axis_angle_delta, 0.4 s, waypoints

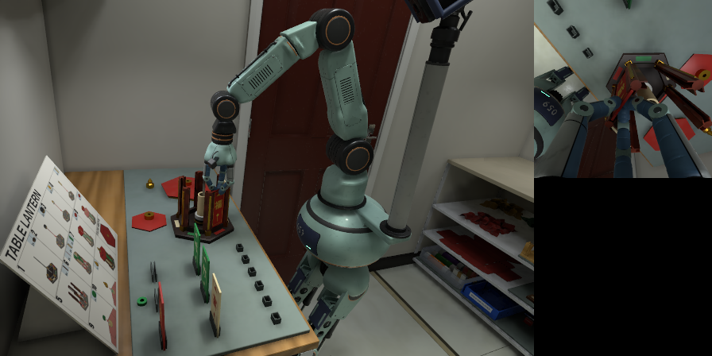R 397 -49 169, 0 1 -100, 49 -87 -1, 2, tips 0 -11 146, 6 5 146, -6 5 146. Base. Camera 664 823 626, -40 -82 -40, -92 38 13

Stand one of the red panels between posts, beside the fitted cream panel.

position: 0.0 0.1 1.5; rotation: 0.01 0.02 1.00 0.4; gripper: 2.6; thumb: 0.0 -1.3 -0.1; index: 1.2 0.7 0.0; middle: -1.2 0.6 0.0
base: 0.0 0.0 0.0
